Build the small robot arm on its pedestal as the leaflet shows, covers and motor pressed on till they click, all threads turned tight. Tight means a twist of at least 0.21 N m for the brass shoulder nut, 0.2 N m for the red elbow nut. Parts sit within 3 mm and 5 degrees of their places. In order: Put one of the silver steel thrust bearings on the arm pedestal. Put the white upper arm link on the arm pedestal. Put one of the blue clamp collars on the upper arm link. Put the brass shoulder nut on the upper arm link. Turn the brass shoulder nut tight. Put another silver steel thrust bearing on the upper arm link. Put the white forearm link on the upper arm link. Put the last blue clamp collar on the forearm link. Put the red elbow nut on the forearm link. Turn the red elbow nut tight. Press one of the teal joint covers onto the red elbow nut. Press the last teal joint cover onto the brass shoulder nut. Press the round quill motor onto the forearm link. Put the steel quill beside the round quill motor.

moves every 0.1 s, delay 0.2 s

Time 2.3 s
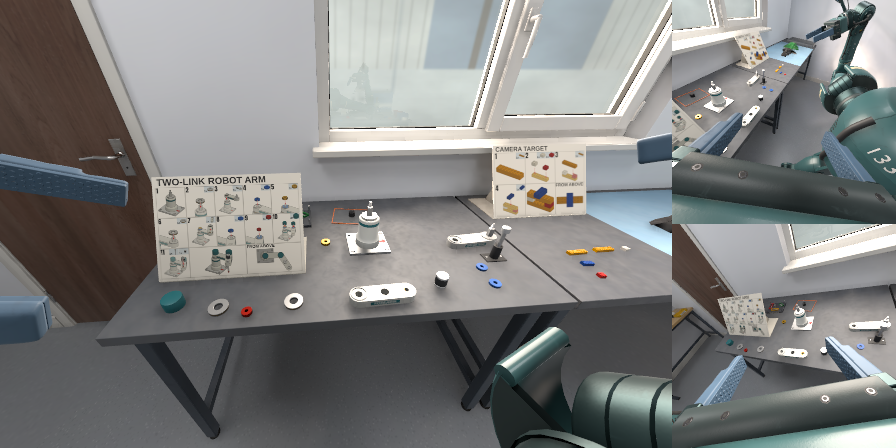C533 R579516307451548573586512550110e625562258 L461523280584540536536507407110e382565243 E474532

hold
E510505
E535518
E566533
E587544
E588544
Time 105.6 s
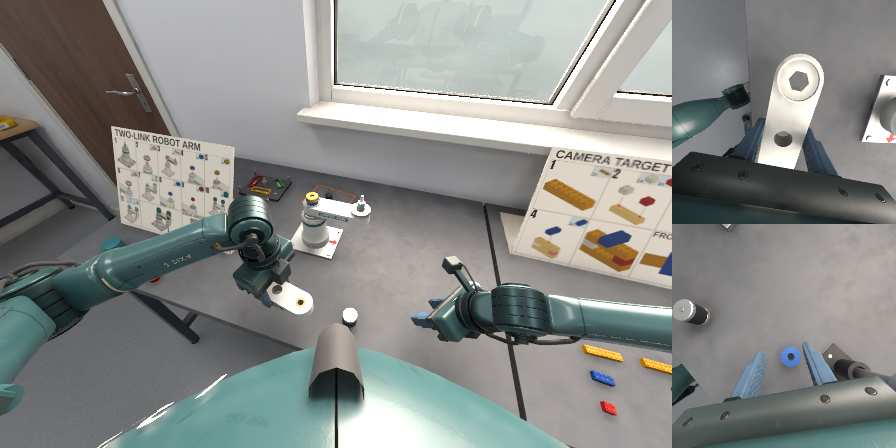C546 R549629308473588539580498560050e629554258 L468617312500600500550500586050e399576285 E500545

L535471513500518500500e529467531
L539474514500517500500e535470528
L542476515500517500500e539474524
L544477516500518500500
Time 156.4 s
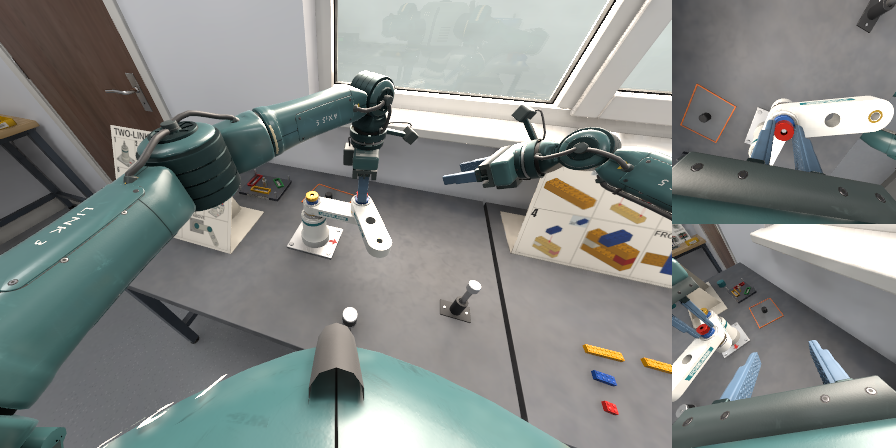C546 R569577368446559560574500567067e628547265 L515588358501600500489500401025e458538309 E500545

L500500500500509500500
L500500500500519500500
L500500500500523500500
L500500500500522500500
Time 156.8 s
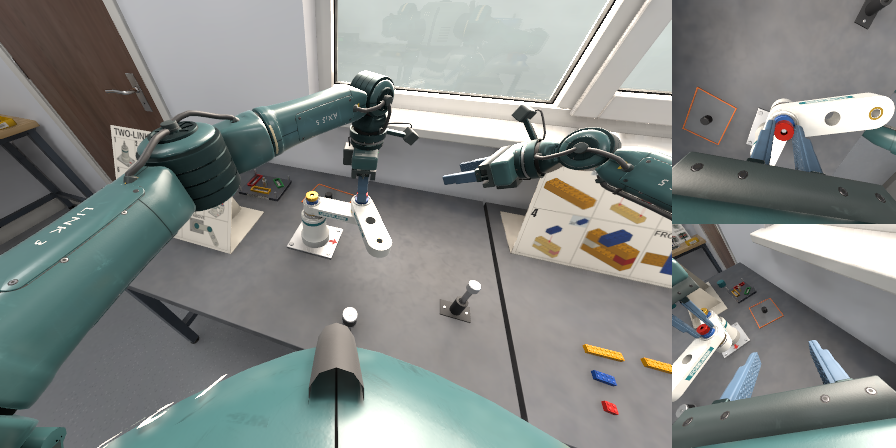C546 R569577368446558560574500567067e628547265 L515588358501600500481500402025e458538309 E500545

L500500500500514500500
L500500500500506500500
hold
hold
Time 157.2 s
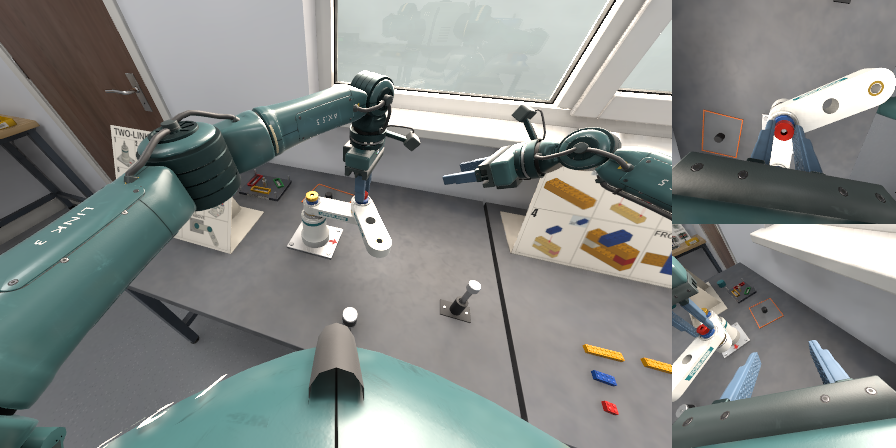C546 R569577368446559560574500567067e628547265 L515588358501600499458500409025e458537309 E500545

L500500500500501500517
hold
hold
hold
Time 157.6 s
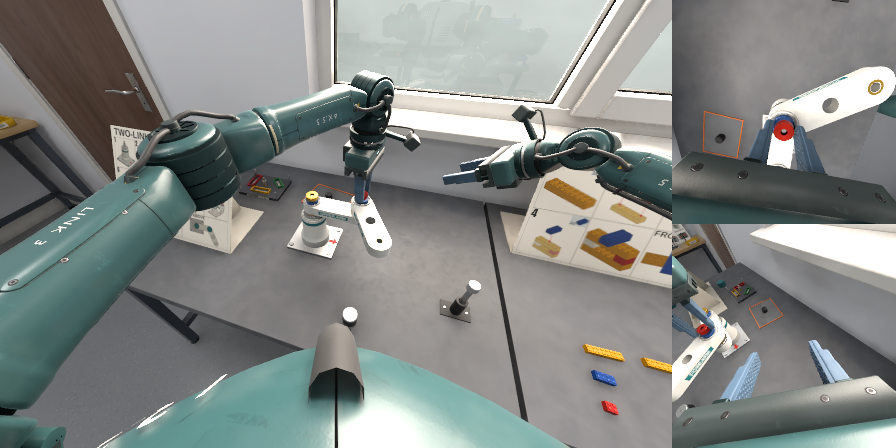C546 R569577368446559560574500567067e628547265 L515588358501600499457500410038e458537309 E500545

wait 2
L500496500
L500489500
L496482500500494500527
L488478500500483500500
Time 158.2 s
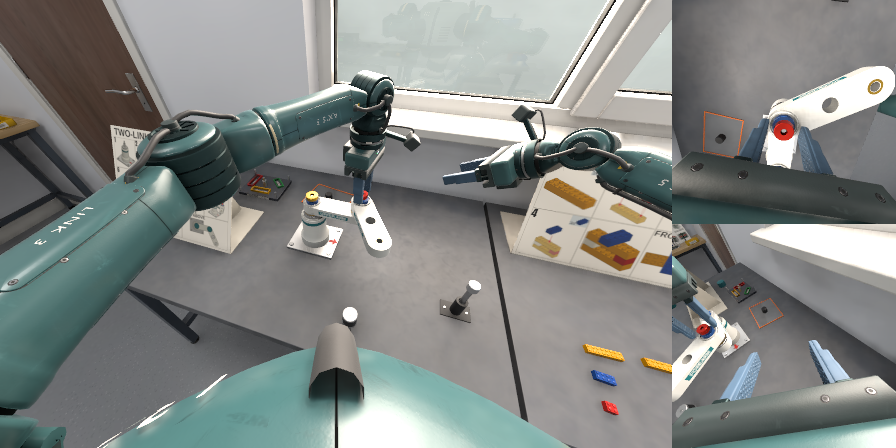C546 R569577368446559560574500567067e628547265 L515588358501600499456500410042e458537309 E500545

L474485500500474499500
L459498499500471499500
L449509499500470499500
L446512500500471499500
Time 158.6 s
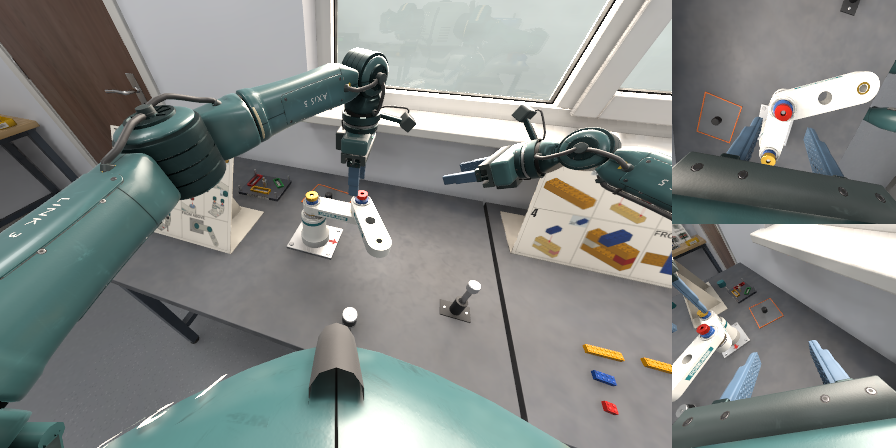C546 R568577368446558560574500567067e628547265 L507580358501600500483500401068e446534311 E500545

L447512500500472498500
L447512499500472498500
L447512499500473498500
L448512500500474497500
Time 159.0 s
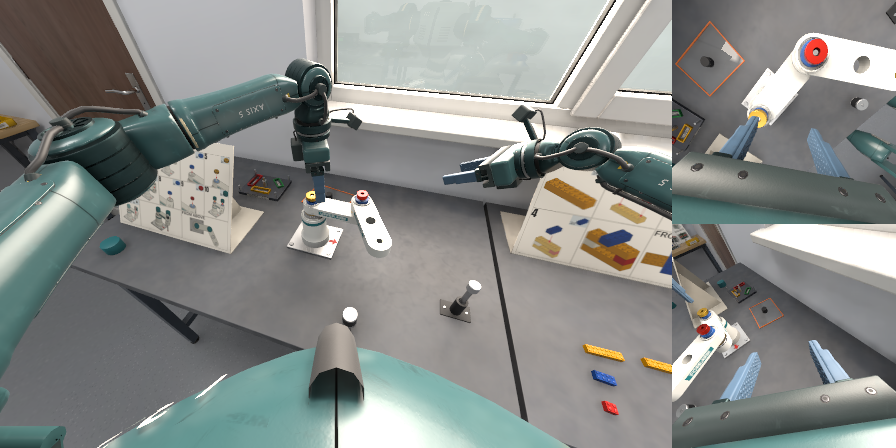C546 R568577368446558560574500567067e628547265 L484585358503600502526501404069e422538308 E500545

L448512501501475497500
L447512501502475497500
L447512500502476498500
L447512500502476497500
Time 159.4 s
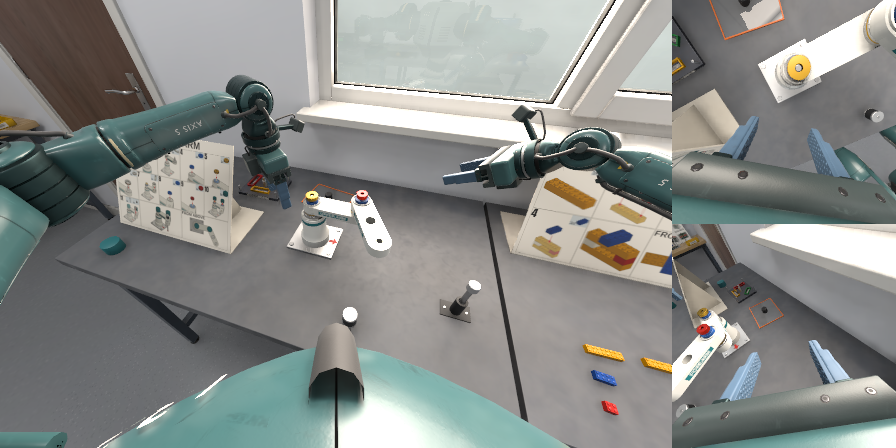C546 R569577368446558560574500567067e628547265 L464590358506600504558500418069e408541302 E500545

L447512501503477497500
L447512501504478498500
L446512501504479498500
L446512501504479498500
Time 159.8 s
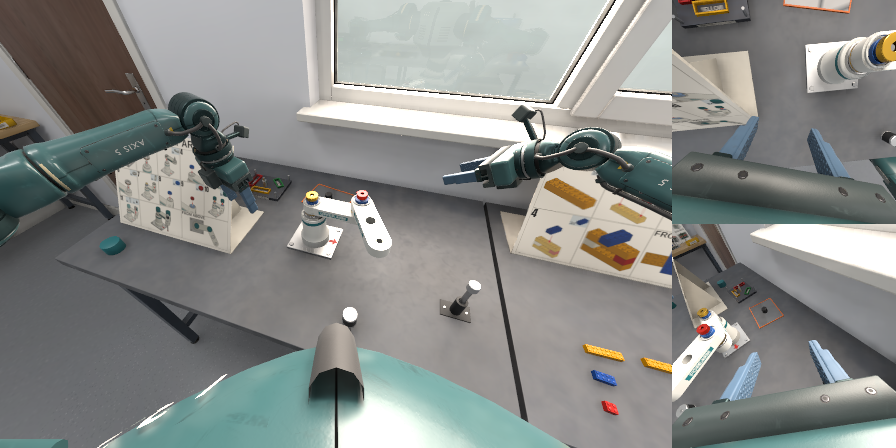C546 R569577368446558560574500567067e628547265 L440595358508599511583500444069e392544292 E500545

L447511501505479498500
L446511501506480498500
L445511501507481499500
L446512501507482500500
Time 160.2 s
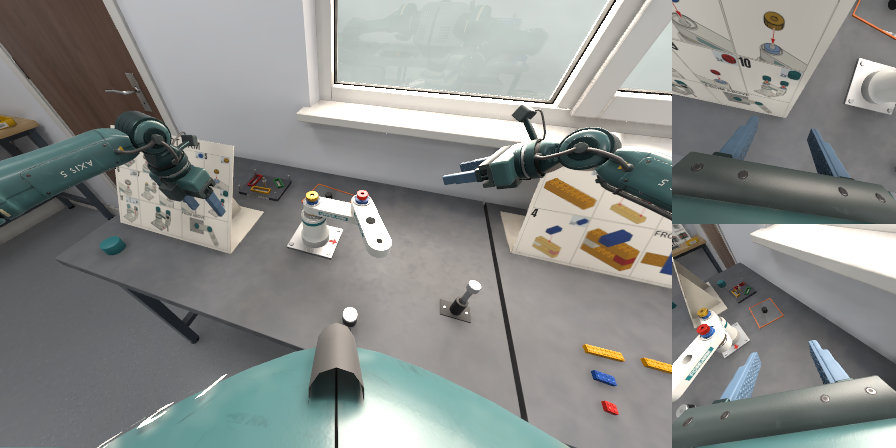C546 R569577368446558560574500567067e628547265 L417600358506598519596500473069e381546280 E500545

L445512501507482500500
L445511501507483500500
L445511501507483500500
L445512501508484501500
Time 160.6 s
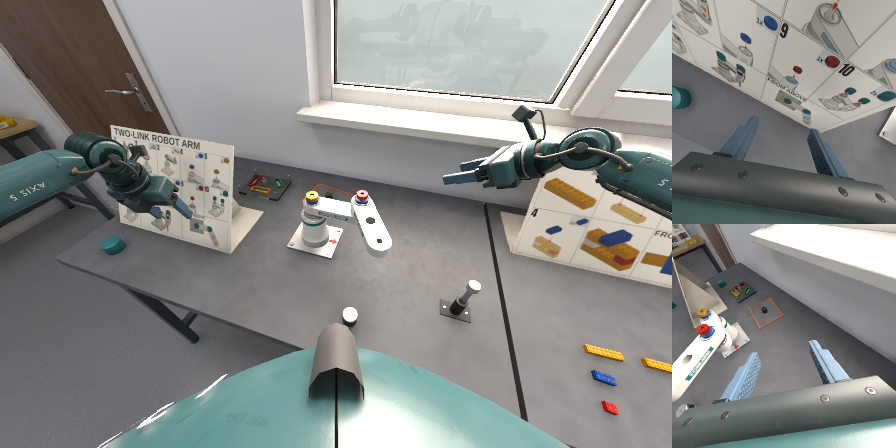C546 R569577368446558560574500567067e628547265 L393605358500595530600500501069e375548269 E500545

L445511501509485502500
L445511501508485503500
L445511501508486503500
L445511501509487503500e499502495
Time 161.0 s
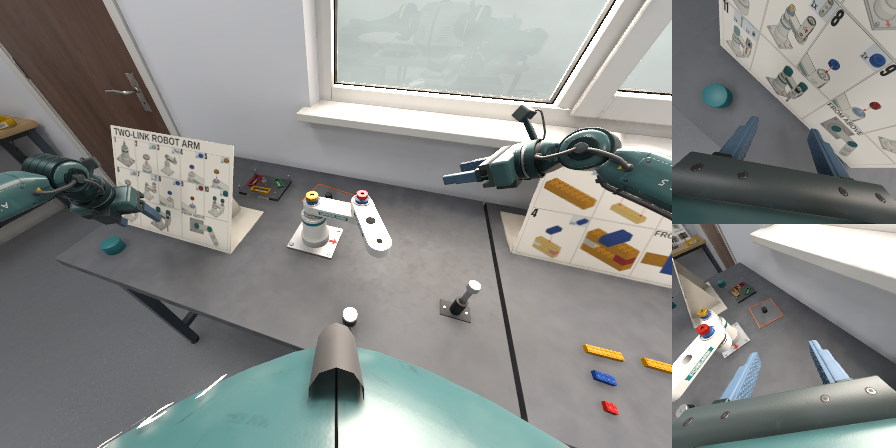C546 R569577368446558560574500567067e628547265 L369610359490591540597499525069e372549263 E500545

L447512500509487504500e500503498
L452516500509488505500e502505501
L466518501507491504500
L483518501505494503500
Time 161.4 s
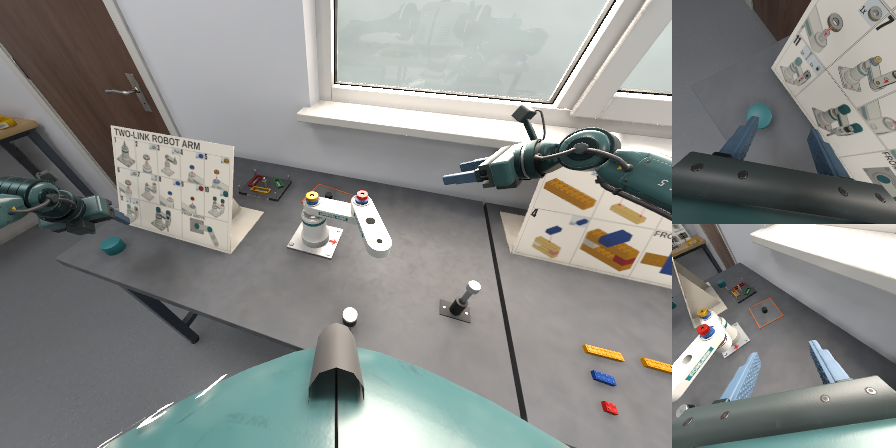C546 R569577368446558560574500567067e628547265 L342616359475584549588499547069e372551261 E500545

L495514501504496502500
L500507500
hold
hold
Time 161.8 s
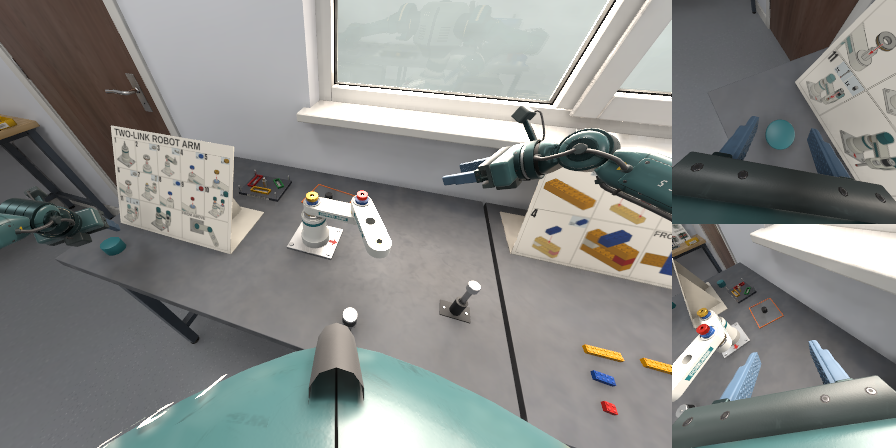C546 R569577368446559560574500567067e628547265 L335623359467579552584499554069e372554262 E500545

hold
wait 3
L499510500
L499519500499499501500
L500524501
